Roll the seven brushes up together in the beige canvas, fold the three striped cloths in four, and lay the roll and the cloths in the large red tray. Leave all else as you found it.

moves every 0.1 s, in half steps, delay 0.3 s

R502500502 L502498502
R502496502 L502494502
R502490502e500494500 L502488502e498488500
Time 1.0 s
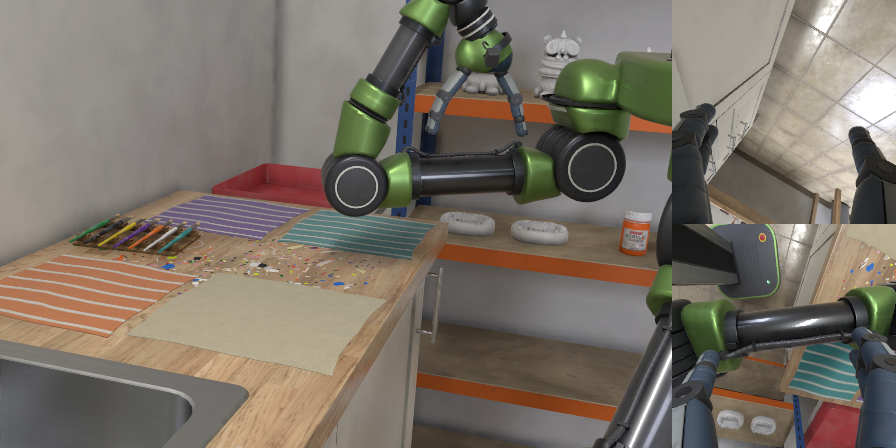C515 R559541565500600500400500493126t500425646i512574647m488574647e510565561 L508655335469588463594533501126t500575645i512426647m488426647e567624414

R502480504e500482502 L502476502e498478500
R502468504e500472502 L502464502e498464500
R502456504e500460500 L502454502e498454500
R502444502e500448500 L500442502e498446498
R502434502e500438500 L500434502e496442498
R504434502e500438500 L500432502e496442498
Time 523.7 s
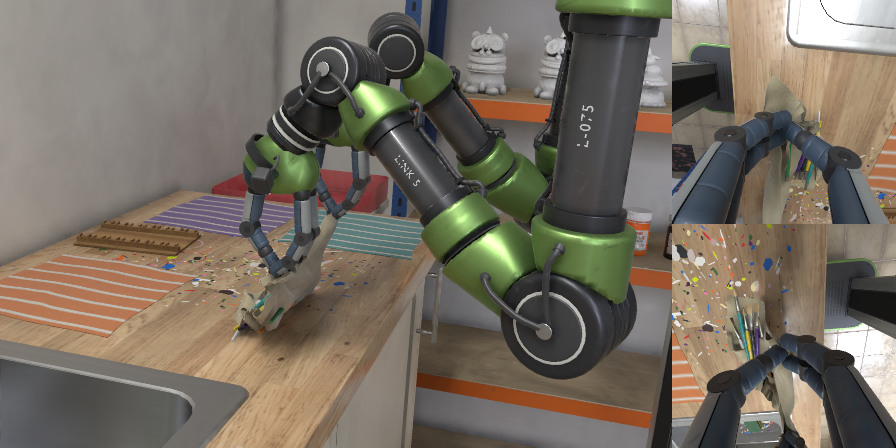C515 R503566516501600499596499470000t500494646i512504648m488504647e584565527 L486572470501600500405501530000t500506646i512499646m488496647e558565421

R526542494498500496500 L527534490500500496500
R524542494 L527534490500500496500
R524544494498500496500 L527536490
R522546495 L526538492500500496500
R520546497500500496500 L524540492
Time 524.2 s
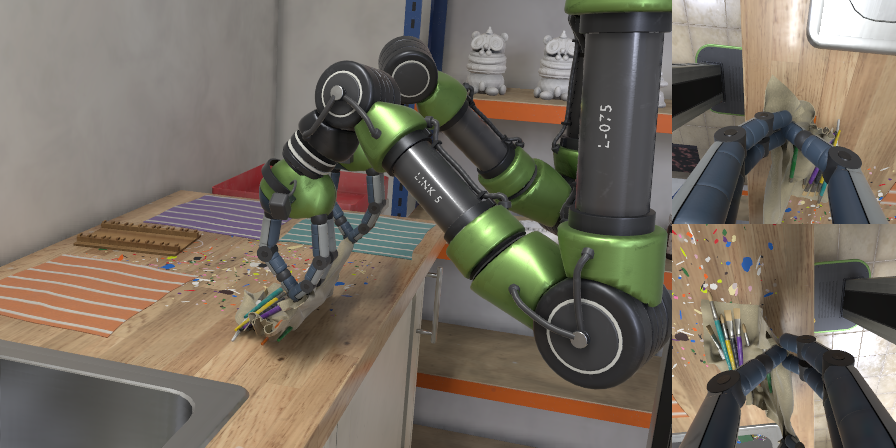C515 R509573515504600499595496470000t500494646i512504648m488504647e593565529 L491578468504600498405504530000t500506646i512499646m488496647e565564416

R516548497 L522540493498500496500
R512548497500500498500 L518540495
R510548497 L514538495
R506544498 L512536497
R506540500 L508530497
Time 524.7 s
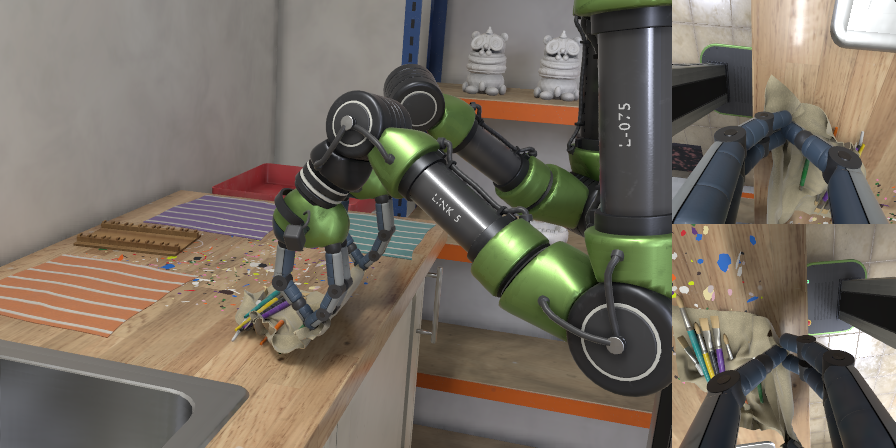C515 R513583514507600498595493471000t500494646i512504648m488504647e601564531 L497587466507600498405507530000t500506646i512499646m488496647e570563411

R504536500 L506526498
R504532500 L504522498t500503501i500497501m500498501
R502526500 L504516500
R502520500 L502514500t500502501i500497500
Lt500481489i500516492m500515492
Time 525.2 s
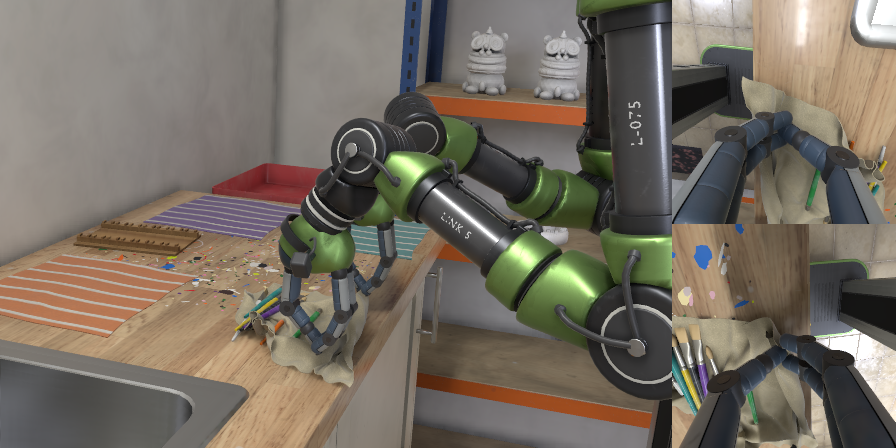C515 R514593513507600498595492471000t500494646i512504648m488504647e605564533 L499594466507600497405508530000t500502644i512500646m488498646e573562407

L502504500t500480489
R502502500
Lt500484491
hold
hold
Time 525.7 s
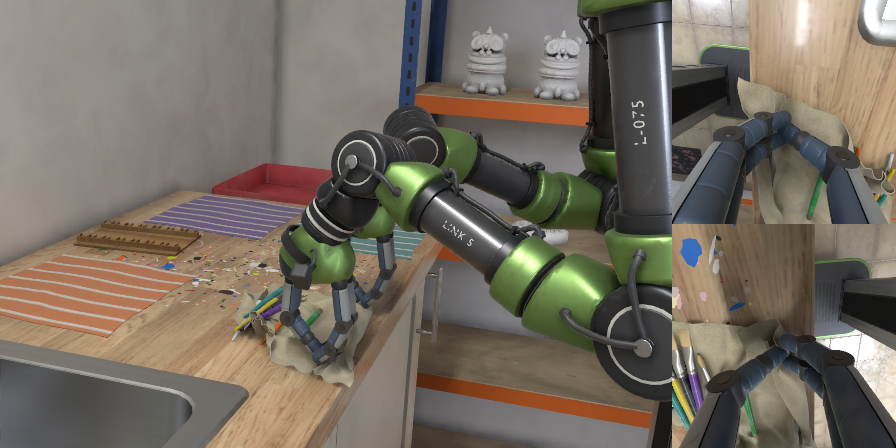C515 R514596513507600498595493471000t500494646i512504648m488504647e607563533 L499597466507600497405508530000t500502644i512499646m488498646e574562407

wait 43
Rt500518490i500484492m500486493
Rt500508494i500494495m500496496
Rt500493498i500509498m500508499
Rt500487499i500515499m500514499
Rt500485501i500516500m500516501
Rt500490501i500510500m500511501
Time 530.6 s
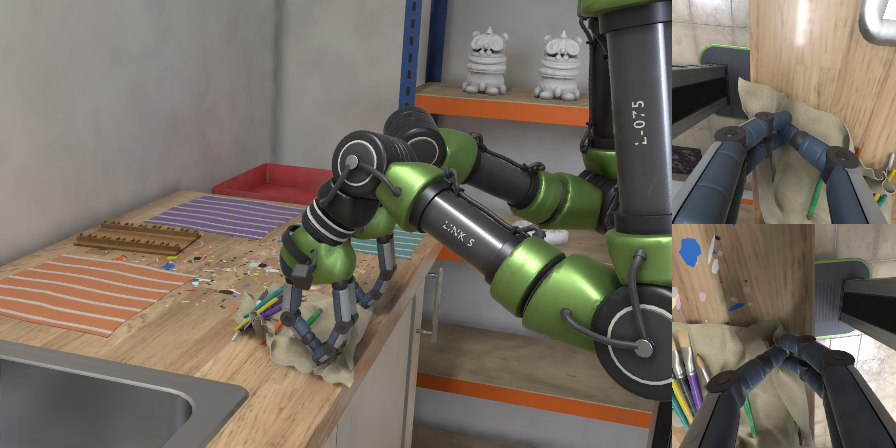C515 R514597513507600498595493471000t500494646i512504648m488504647e607563533 L499597466507600497405508530000t500502644i512499646m488498646e574562407

Ri500504500m500504501
hold
Rt500501500
Rt500501500
hold
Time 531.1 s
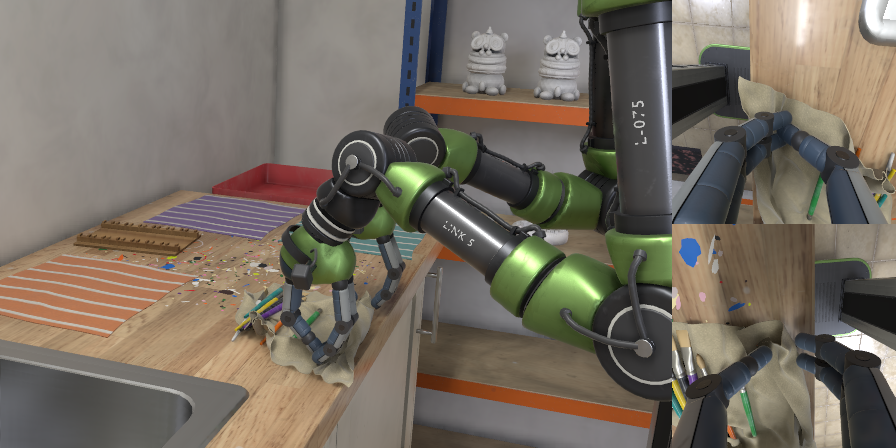C515 R514597513507600498595493471022t500480645i512520646m488519647e607563533 L499597466507600497405508530000t500502644i512499646m488498646e574562407

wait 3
R502490500
R502480500
R500468500
R498460498500500502500
R490454497500502504500
R482452493502504504500
R467458486502506506500
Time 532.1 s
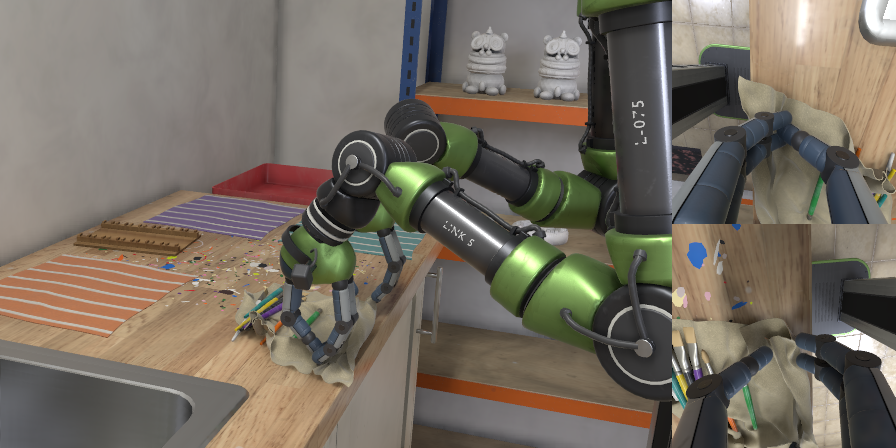C515 R514593513507600498595493471022t500480645i512520646m488519647e606563533 L499597466507600497405508530000t500502644i512499646m488498646e574562407

R454468477
R448478473502504504500
R446486472500504502500
R452490473500504502500
R458494477
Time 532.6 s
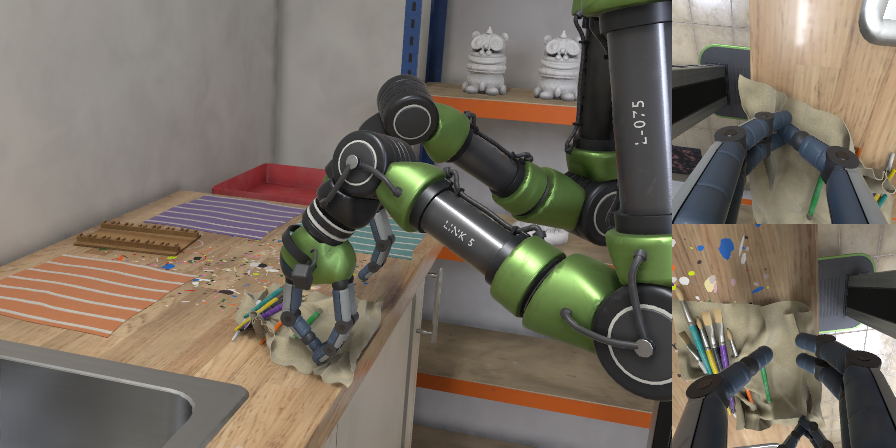C515 R509586512504600499595496468022t500480645i512520646m488519647e599564531 L499597466507600497405508530000t500502644i512499646m488498646e574562407

R469496482500502502500
R477498488
R487498493
R496498496500500502500
hold
